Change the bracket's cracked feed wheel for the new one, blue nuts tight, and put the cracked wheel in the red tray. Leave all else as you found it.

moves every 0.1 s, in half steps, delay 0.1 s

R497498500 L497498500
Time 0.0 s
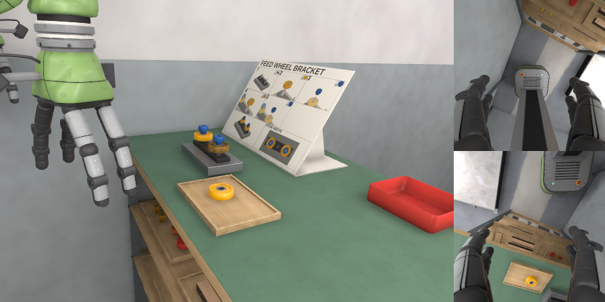C519 R457541342500600500422500562126t518426647i518574647m482574647r482426647e388502317 L380530412500600500579500438126t518574647i518426647m482426647r482574647e314496381

hold
Re504514502
Re507522502
hold
L499498498
hold
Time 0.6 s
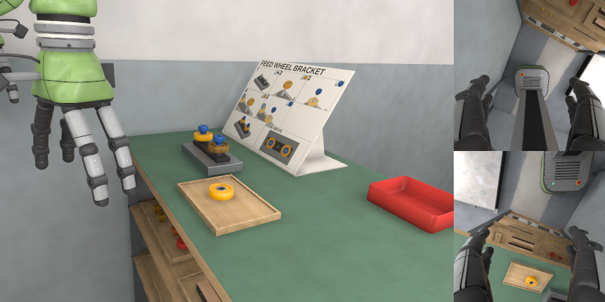C519 R457541342500600500421500562126t518426647i518574647m482574647r482426647e388505318 L380530412500600500579500438126t518574647i518426647m482426647r482574647e315496381

hold
hold
B501498501
B505492503
B511483506
B517474510
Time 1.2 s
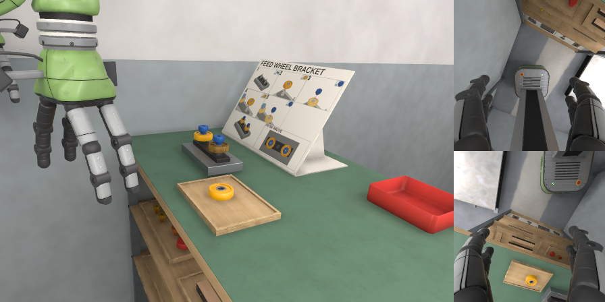C519 R458540343500600500421500561126t518426647i518574647m482574647r482426647e390504318 L381530412501600500579499439126t518574647i518426647m482426647r482574647e316496381

B522466513
B526460516
B530454519
B533449521
B536445522
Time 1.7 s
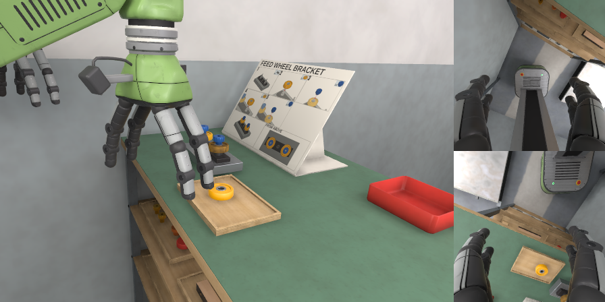C519 R482541348500600500418500557126t518426647i518574647m482574647r482426647e413505319 L401530413500600500582500443126t518574647i518426647m482426647r482574647e335496379

B537443522
B538442523
B537443522
B536445522
B533449520
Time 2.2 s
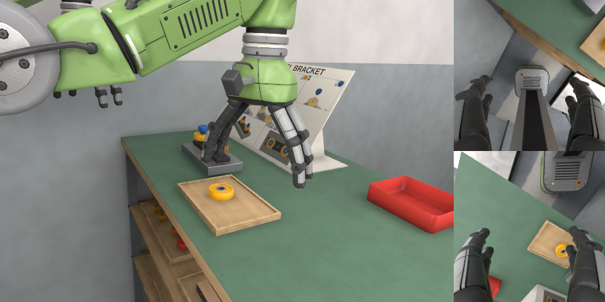C519 R517541359500600500413500550126t518426647i518574647m482574647r482426647e449504324 L431530416500600500587500450126t518574647i518426647m482426647r482574647e367496377

B530453519
B527459516
R493496498 B522466513
B517474510
B511483507
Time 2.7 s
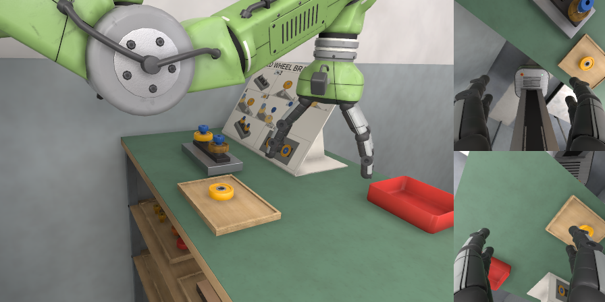C519 R541541368500600500410500544126t518426647i518574647m482574647r482426647e477504330 L452530420500600500590500456126t518574647i518426647m482426647r482574647e392496377

B505492504
hold
hold
hold
hold
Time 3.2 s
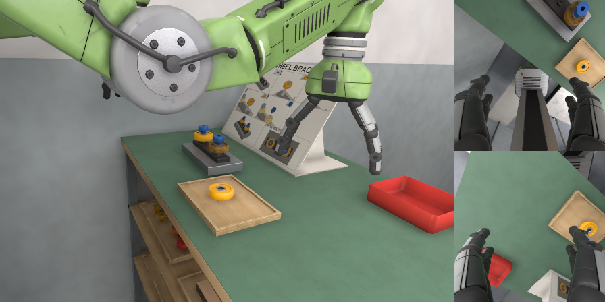C519 R543540370500600500410500543126t518426647i518574647m482574647r482426647e483504331 L453530421500600500590500457126t518574647i518426647m482426647r482574647e397496377

hold
hold
hold
hold
hold
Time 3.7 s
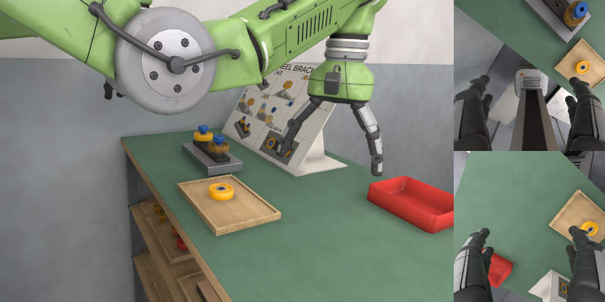C519 R545541370500600500410500544126t518426647i518574647m482574647r482426647e483504331 L455530421500600500590500457126t518574647i518426647m482426647r482574647e397496377

R492500519t500504500i500496500m500496500r500504500 L519508508500504500500t500496500i500504500m500504500r500496500
R491504540t500509500i500491500m500491500r500509500e509498511 L546518519500508500500t500490500i500510500m500510500r500490500
R489508563t500512500i500489500m500489500r500511500e511492517 L571528530500514500500t500488500i500512500m500512500r500488500e529512520
R486508578t500510500i500489500m500489500r500511500e514490524 L587534538500516500500t500490500i500511500m500511500r500489500e567504541
R482508586t500507500i500489500m500489500r500511500e510492515 L597536540500518500500t500493500i500511500m500511500r500489500e579508547
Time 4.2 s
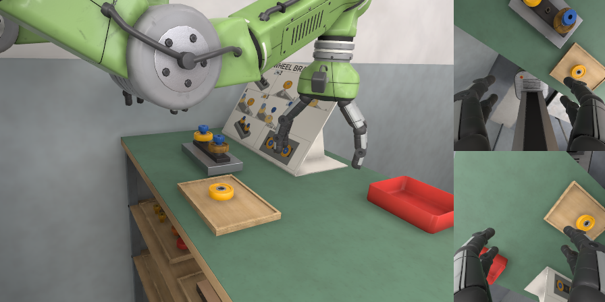C519 R542542380500600500410500544110t518437647i518563647m482563647r482437647e485504334 L465535426500600500587500450109t518563647i518437647m482437647r482563647e404497382

R480508587502500499500t500505500i500489500m500489500r500511500 L597536540500518497500t500495500i500511500m500511500r500489500
R481506585t500505500i500489500m500489500r500511500 L594534537502518496500t500495500i500511500m500511500r500489500
R480506578t500506500i500489500m500489500r500511500 L587532535502516496500t500494500i500511500m500511500r500489500
R485504558t500507500i500489500m500489500r500511500 L568526527502514496500t500493500i500511500m500511500r500489500
R490502539t500508500i500489500m500489500r500511500 L545516518502510496500t500492500i500511500m500511500r500489500
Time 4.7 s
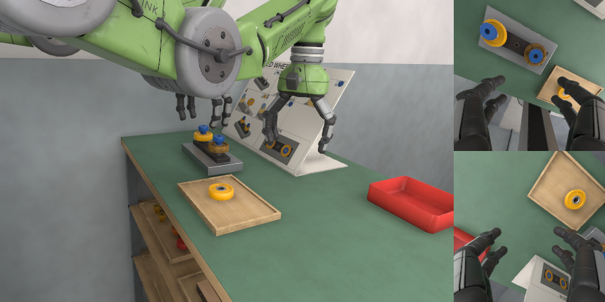C519 R538545402500600499410501543084t518447647i518547647m482547647r482453647e490503344 L490544436498600499578501437083t518553647i518454647m482454647r482546647e426497395

R491500518t500509500i500495500m500495500r500505500 L522508508t500491500i500512500m500512500r500488500
Rt500509500i500495500m500495500r500505500 L506502501t500491500i500512500m500512500r500488500
R496496498t500509500i500496500m500496500r500504500 L497498497502500496500t500491500i500505500m500505500r500495500
Rt500500499i500499500m500499500r500501500 Lt500490500i500505500m500505500r500495500
Rt500510498i500482496m500482496r500518496 Lt500488500
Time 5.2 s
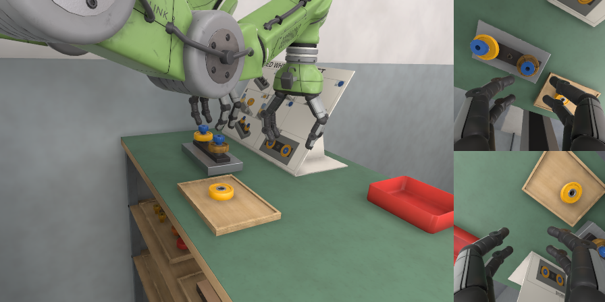C519 R537545406500600500410500543061t518460647i518537647m482537647r482463647e491503347 L495546438500600500576500435055t518539647i518468647m482468647r482532647e430496397

Rt500503500i500498500m500498500r500502500 Lt500490498i500518496m500518496r500482496
Rt500509499i500490498m500490498r500510498 Lt500498500i500502500m500502500r500498500
Rt500499501i500507501m500507501r500493501 L497498500t500495499i500504499m500504499r500495499
L494498499t500500501i500493501m500493501r500507501
Ri500507501m500507501r500493501
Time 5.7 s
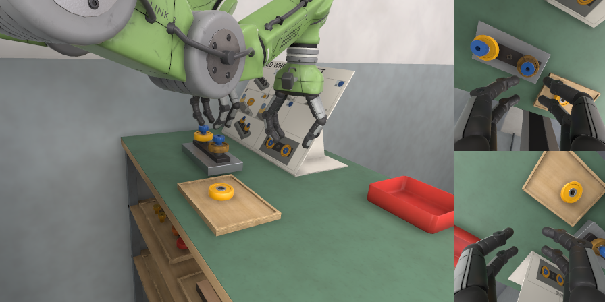C519 R537545406500600500410500544049t518466646i518530646m482530646r482470646e491503347 L495546438500600500576500435036t518528646i518476646m482476646r482524646e430497397

hold
hold
hold
hold
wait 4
L498504504500522500500t500498499i500501500m500501500r500499500
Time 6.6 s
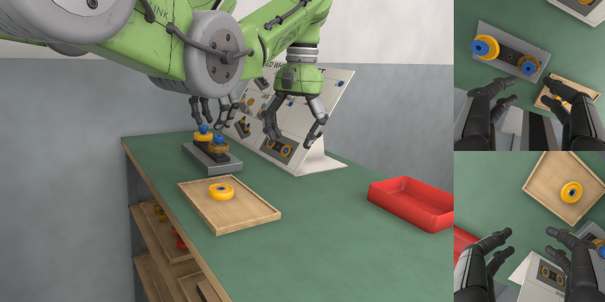C519 R537545406500600500410500544055t518464647i518535647m482535647r482465647e491503347 L495546438500600500576500435041t518529647i518472646m482472646r482528646e430497397

L496510511500546500500t500492498i500509498m500509498r500491498
L493518516500568500500t500498500i500501501m500501501r500499501
L492522519500580500500t500495499i500508499m500508499r500492499
L494530515500568500500t500503501i500497501m500497501r500503501
L496536511502544499500
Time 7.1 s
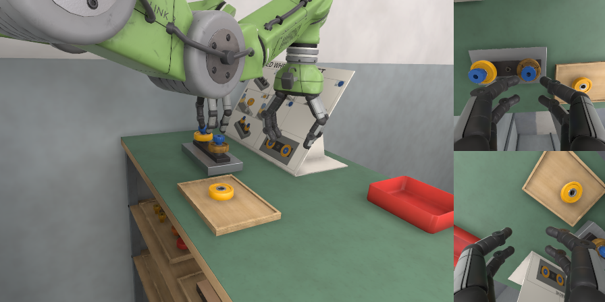C519 R537545406500600500410500544055t518464647i518535647m482535647r482465647e491503347 L494551442500600500533500406030t518523646i518477646m482477646r482523646e430496399

L497534505502520499500
L497526500
L496514498
hold
hold
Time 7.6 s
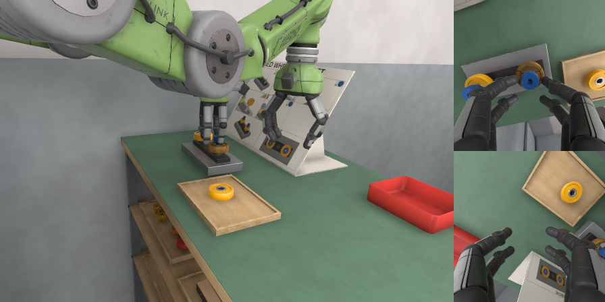C519 R537545406500600500410500544055t518464647i518535647m482535647r482465647e491503347 L494558443500600500520500402037t518527647i518474646m482474646r482526646e430498399

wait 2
L499498498
Lt500497500i500502500m500502500r500498500
Lt500491500i500508500m500508500r500492500
L497498497500498500500t500496500i500503500m500503500r500497500
L497498497500496500500t500489496i500517495m500517495r500483495
Lt500476488i500535482m500535482r500465482
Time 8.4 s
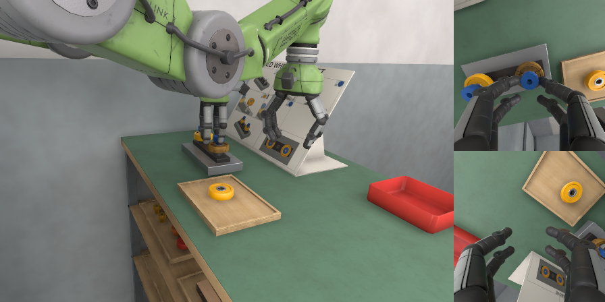C519 R537545406500600500410500544055t518464647i518535647m482535647r482465647e491503347 L494558443500600500521500402027t518521647i518478646m482479646r482521646e430498399

L497498500500498500500t500464478i500550465m500548466r500452466
L499498498500496500500t500463476i500551462m500537471r500463471
L497496497500486500500t500461476i500552461m500535473r500465473
L499496496500474497500
L499496493500456497500
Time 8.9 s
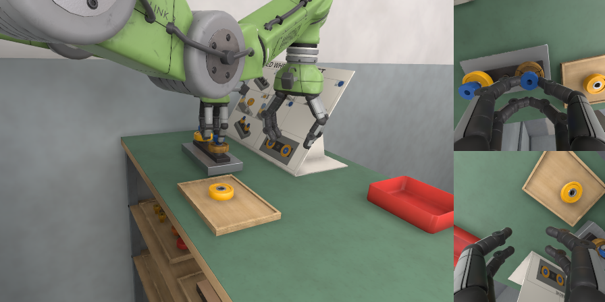C519 R537545406500600500410500544055t518464647i518535647m482535647r482465647e491503347 L494558443499600500528500404021t517518645i518481645m482495640r482505640e430498399

L502496490500438500500
L506496488500412500500
L510496487500390500500
L512496490502380499500
L515496493502378499500
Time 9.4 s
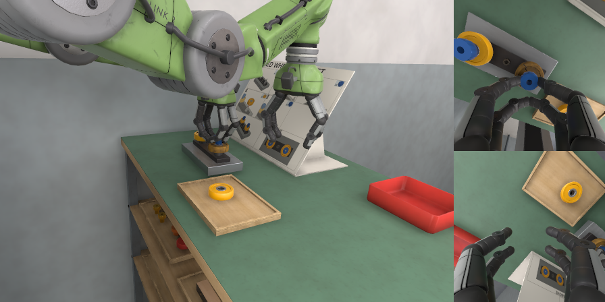C519 R537545406500600500410500544055t518464647i518535647m482535647r482465647e491503347 L496558440500600500586500449021t518518645i518481645m482495640r482505640e431500398

L516496497499378498500
L516496500499378498500
L514496504502378499500
L513496507502380499500
L512496511500380500500
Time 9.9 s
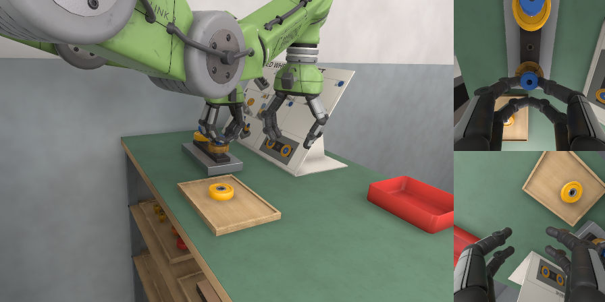C519 R537545406500600500410500544055t518464647i518535647m482535647r482465647e491503347 L501558440500600500583500555021t518518645i518481645m482495640r482505640e435502399

L508496514500378500500
L503496516500378500500
L500496516502380499500
L495496517502380499500
L491496515500380500500
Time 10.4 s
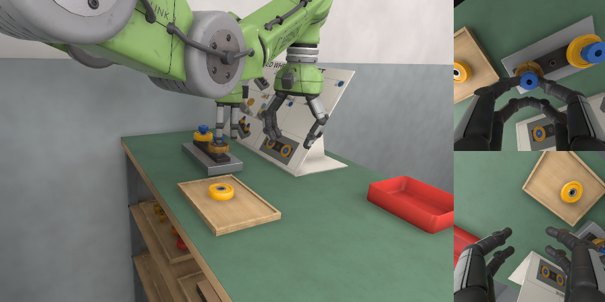C519 R537545406500600500410500544055t518464647i518535647m482535647r482465647e491503347 L503558445500600500487500599021t518518645i518481645m482495640r482505640e438502402

L488496514500380500500
L484496513500378500500
L483496508500378500500
L481496505500380500500
L480496501500380500500
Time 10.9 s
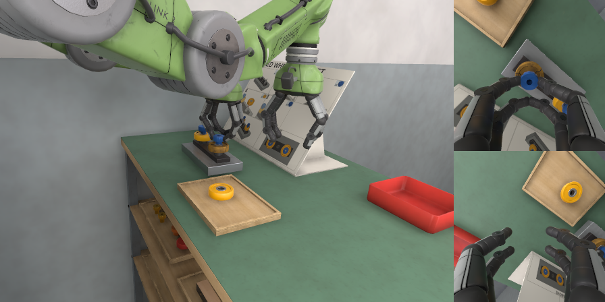C519 R537545406500600500410500544055t518464647i518535647m482535647r482465647e491503347 L500558448500600500405500532021t518518645i518481645m482495640r482505640e437503404

L479496496500380500500
L481496492500380500500
L481496489500380500500
L484496487500378500500
L487496484500386500500
